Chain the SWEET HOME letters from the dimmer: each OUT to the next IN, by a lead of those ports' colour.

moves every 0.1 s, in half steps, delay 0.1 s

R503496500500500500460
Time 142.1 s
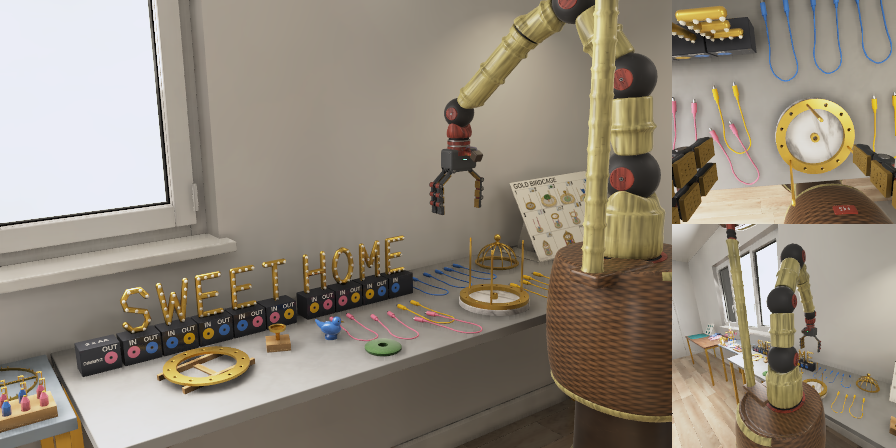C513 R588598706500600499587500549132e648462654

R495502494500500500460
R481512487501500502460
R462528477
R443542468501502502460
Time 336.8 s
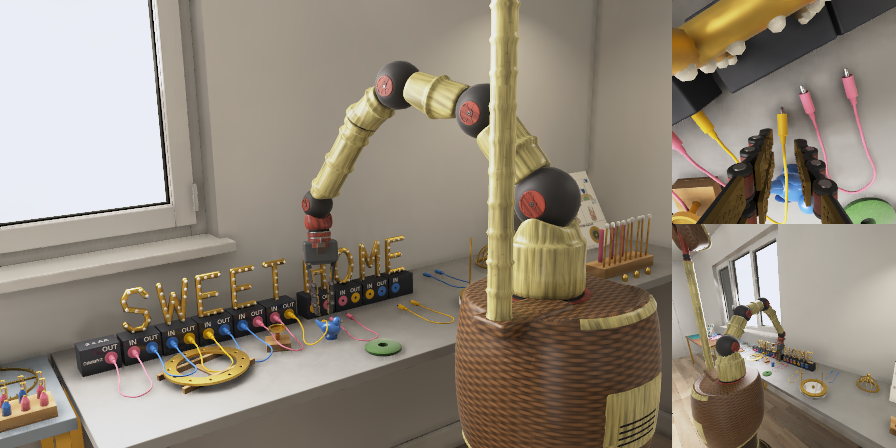C513 R490652664502598482599500512022e541507628

R502518499
R503524500
R503526500
R502522499
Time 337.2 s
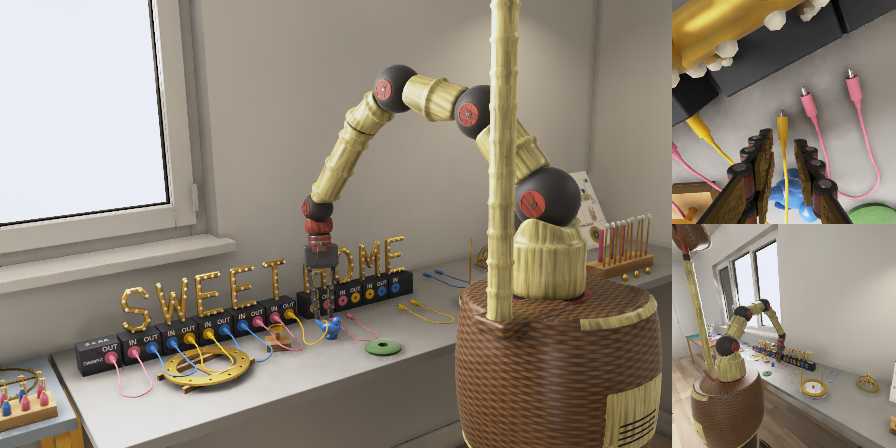C513 R490655664502598481599500512022e540509629

R502520499
R502510499
hold
hold
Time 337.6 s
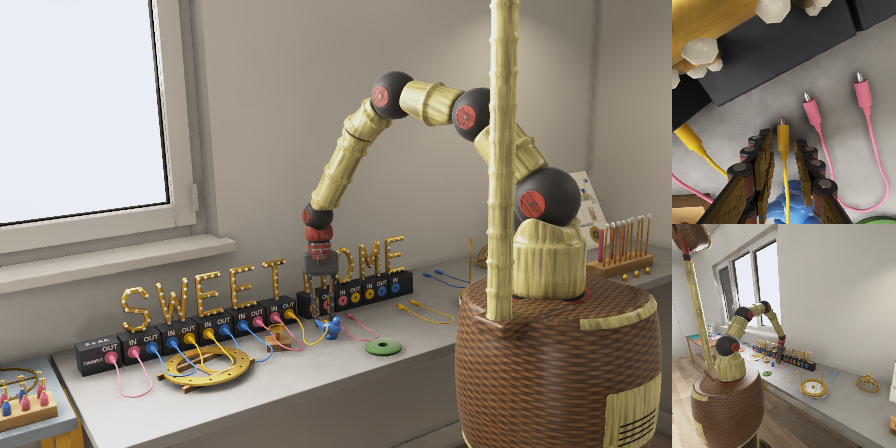C513 R490660664502598481599500512022e539512630

R504496499500498500478
hold
hold
hold
R502496499
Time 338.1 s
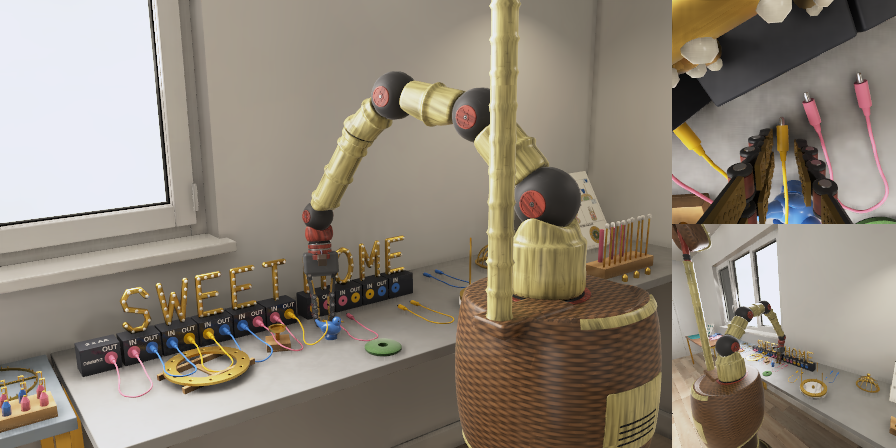C513 R490660664502598481599500513022e539512630

hold
hold
hold
hold
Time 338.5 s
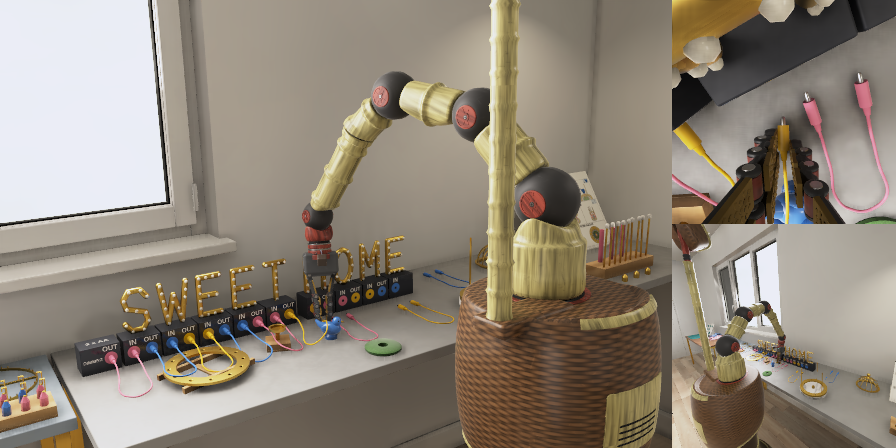C513 R490660664502598481599500513011e539512630

hold
hold
hold
R503478498500498500500
R506456495501496502500
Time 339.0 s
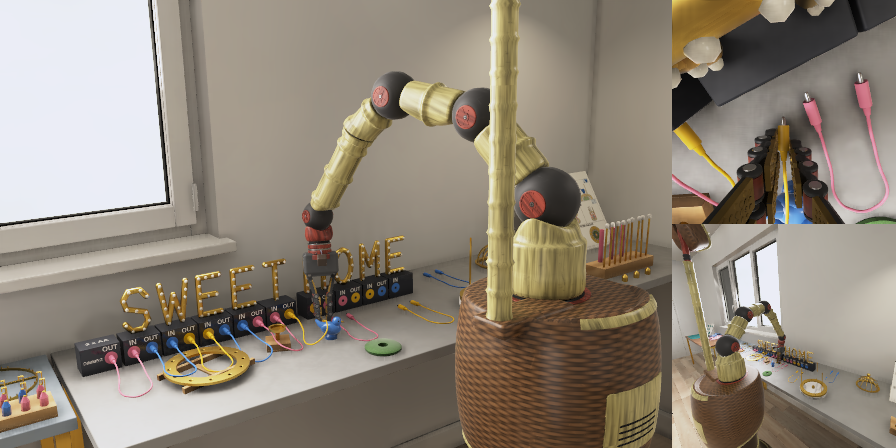C513 R490660664502598481599500513010e539512630

R507430492504492502500
R510418490503490500500
R512418493503490500500
R516430495503488500500
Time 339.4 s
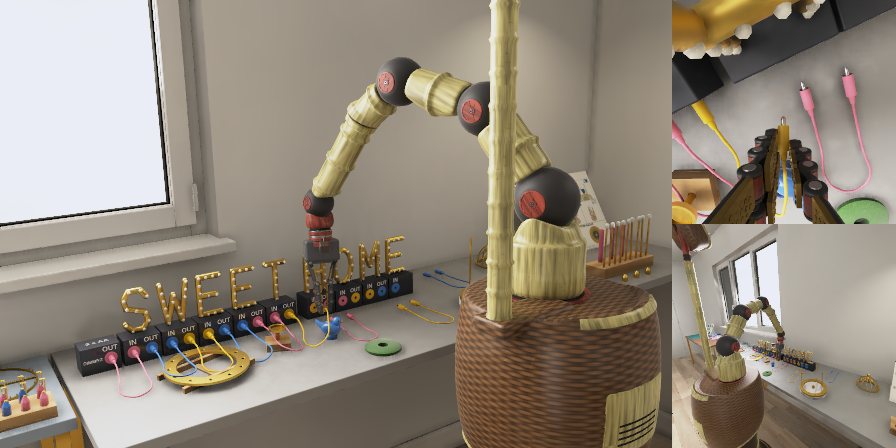C513 R491648662502599483598501518010e542503626

R519450498510476503500
R518462501514466505500
R521470501516460508500
R525474503516458508500
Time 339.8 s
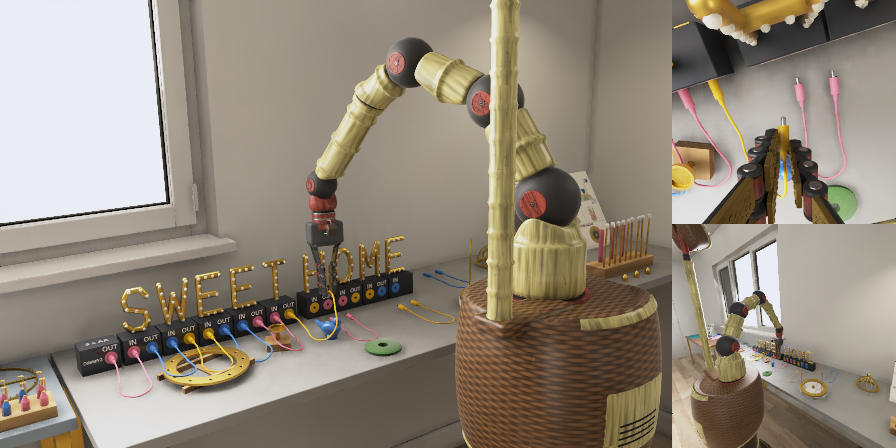C513 R494637662502599490594501533010e547494620

R529482505518462507500
R528494506518468507500
R520524502517480509500
R510554503518492514500
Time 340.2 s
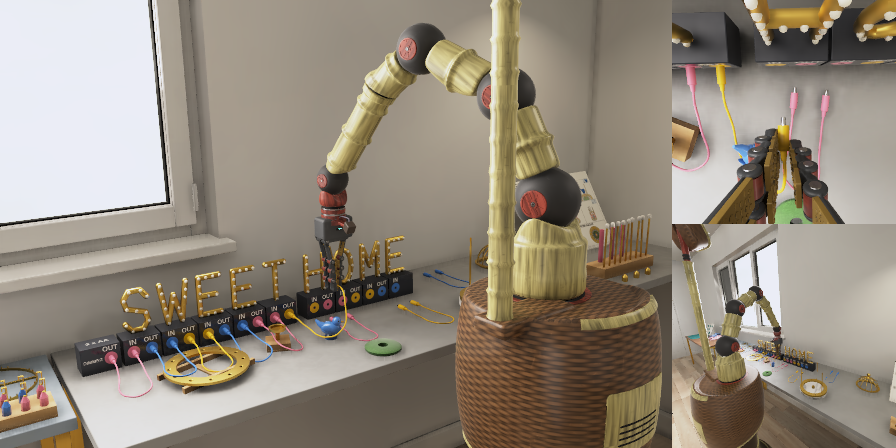C513 R499634663498600502582501557010e553487615

R504574502519498515500
R498576504519500515500
R488562507515504513500
R477542516509506508500
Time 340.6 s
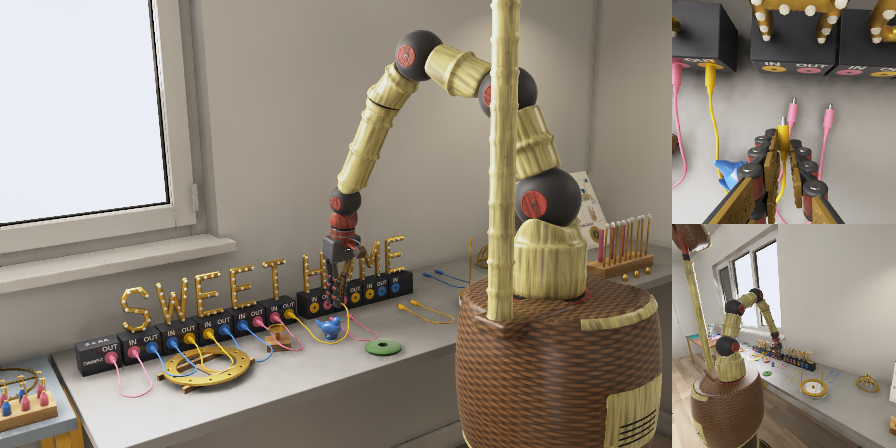C513 R500648664489598514580500560010e551492616

R468522524505506504500
R466512529501506502500
R467508526501508502500
R472504522501508502500
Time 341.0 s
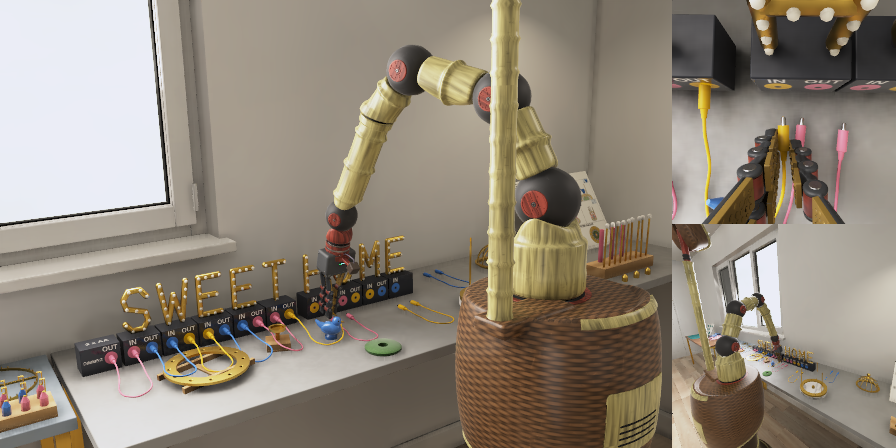C513 R494655668486597519582500557010e546499619

R484500512
R496496505
hold
hold
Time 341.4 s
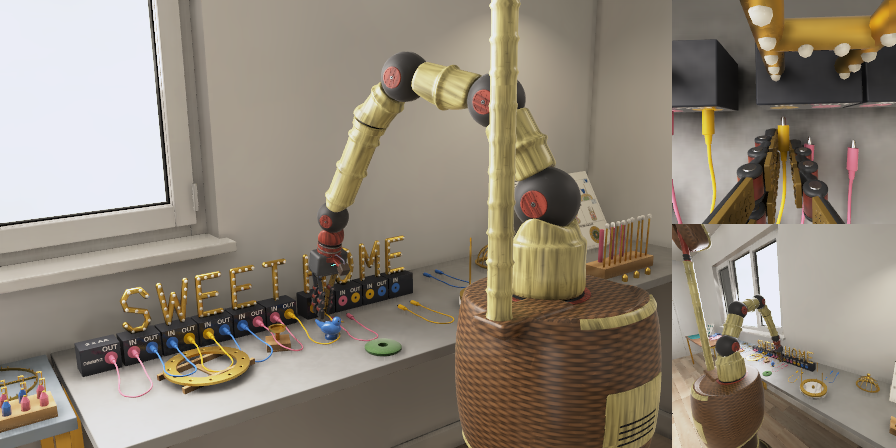C513 R490656671487597520584500554010e544502620

R501496504
R497496510
R497496512
R496496511502500499500
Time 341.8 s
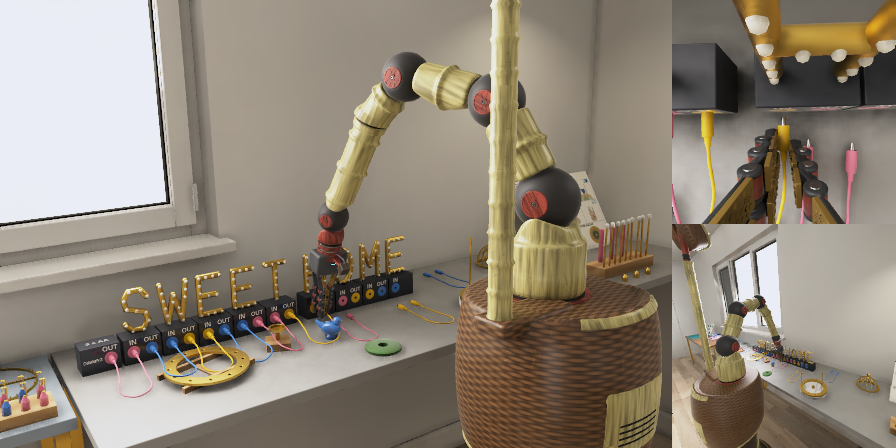C513 R489656672486597520584501554010e544502620

R496494508
R493492508
R493490511
R490488513
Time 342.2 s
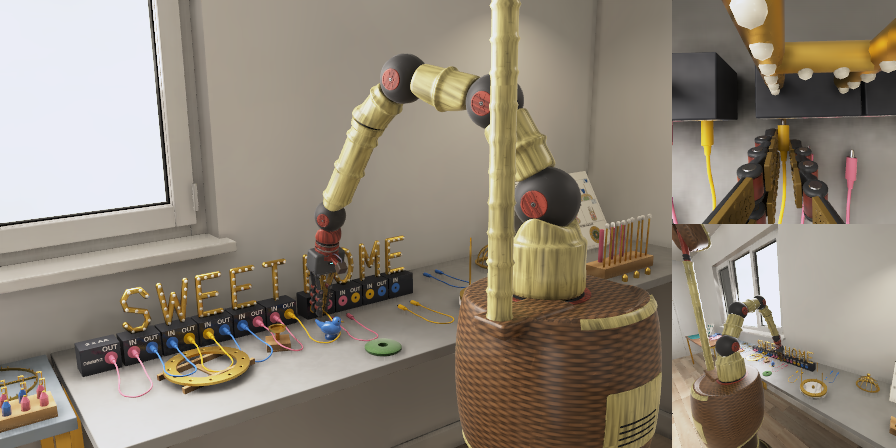C513 R488656674488597520584500554010e543503621

R488488517
R485486519
hold
hold
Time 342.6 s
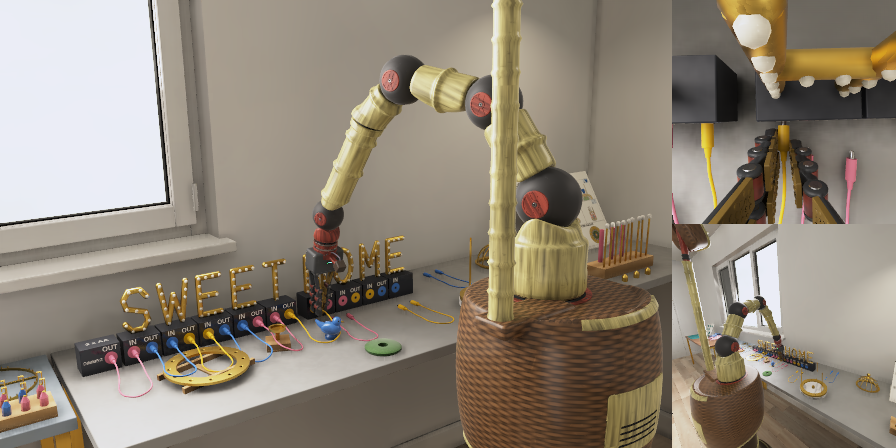C513 R488656674489598518584499554010e543504622

R491490515
R496494511
R499496506
R502496503
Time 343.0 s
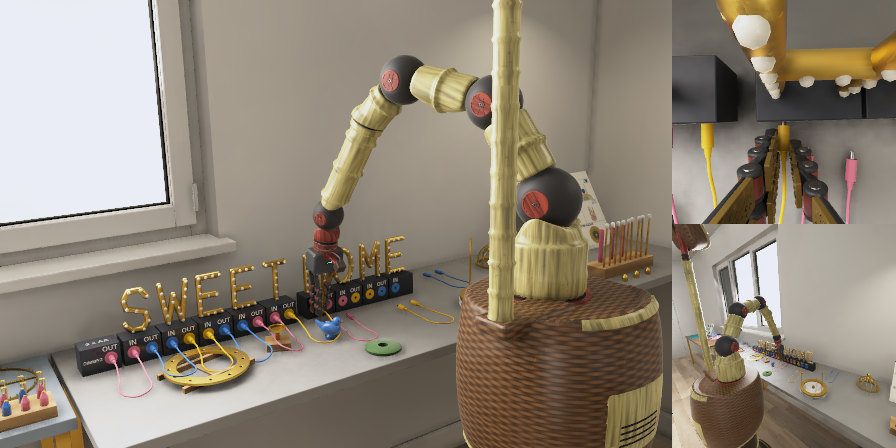C513 R488656674488597519584499554010e543504622

hold
R502496503
hold
hold
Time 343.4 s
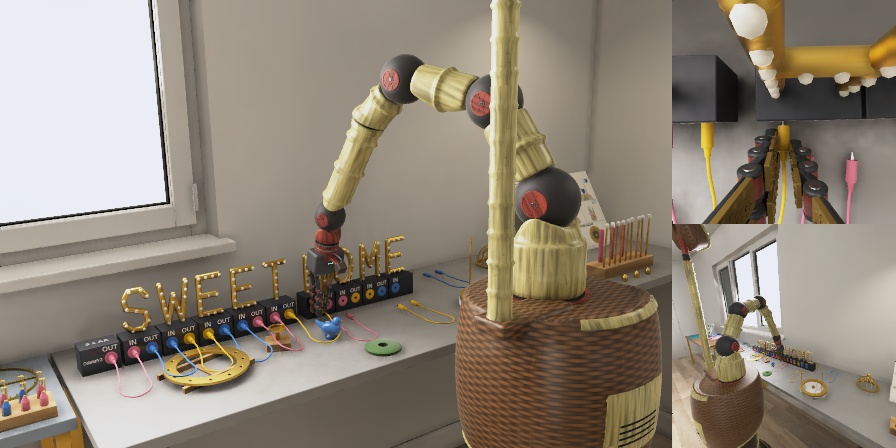C513 R488656674487597520584500555010e543503621

R502496499500500500500
hold
hold
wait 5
R503496498500500500510
